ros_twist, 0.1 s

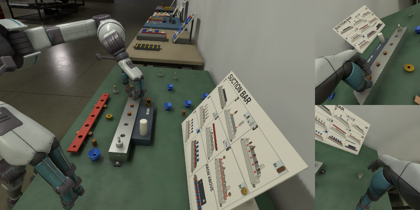R 809 -311 180, 0 0 -100, 100 -6 0, 119, tips 21 -14 152, 33 129 154, 9 130 155. L 739 230 68, 6 0 -100, -97 26 -5, 19, tips 22 -38 153, 34 -78 155, 9 -78 155. Base. Camera 1069 -444 497, -25 80 -54, 94 33 5

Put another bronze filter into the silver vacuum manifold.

right_twist: {linear: {x: -0.070, y: 0.018, z: -0.011}, angular: {x: 0.00, y: 0.00, z: 0.09}}
right_gripper: {position: 0.119}
right_thumb: {thumb_x: 0.000, thumb_y: 0.000, thumb_z: 0.000}
right_index: {index_x: 0.007, index_y: -0.042, index_z: 0.011}
right_middle: {middle_x: 0.005, middle_y: -0.020, middle_z: 0.000}
left_twist: {linear: {x: -0.014, y: 0.004, z: 0.070}, angular: {x: 0.00, y: 0.00, z: -0.09}}
left_gripper: {position: 0.019}
left_thumb: {thumb_x: 0.000, thumb_y: 0.000, thumb_z: 0.000}
left_index: {index_x: 0.000, index_y: 0.000, index_z: 0.000}
left_middle: {middle_x: 0.000, middle_y: 0.000, middle_z: 0.000}
cmd_vel: {linear: {x: 0.000, y: 0.000}, angular: {z: 0.00}}
